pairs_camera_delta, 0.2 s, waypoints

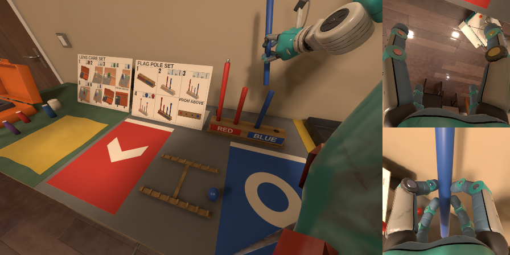R 283 -282 461, -16 -38 91, 81 47 34, 25, tips 0 -22 121, 16 0 120, 0 16 122, -22 0 122. L -444 -74 32, 0 78 63, 74 -42 52, 126, tips 0 73 123, 73 0 123, 0 -73 123, -73 0 123. Base. Head -42 39. Camera 1235, 0 -78 -63

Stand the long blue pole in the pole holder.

R: position x=+41 y=+45 z=-13 rotation rx=+0.5 ry=-5.3 rz=-3.0 grip=-14 thumb thumb_x=+0 thumb_y=+12 thumb_z=-6 index index_x=-15 index_y=+2 index_z=-8 middle middle_x=-3 middle_y=-21 middle_z=-13 ring ring_x=+22 ring_y=+3 ring_z=-11 | L: position x=+0 y=+0 z=+0 rotation rx=+0.0 ry=+0.1 rz=+0.1 | base forward=+0 left=+0 turn_left=+0.0 | head pan=+0.3 tilt=-0.1
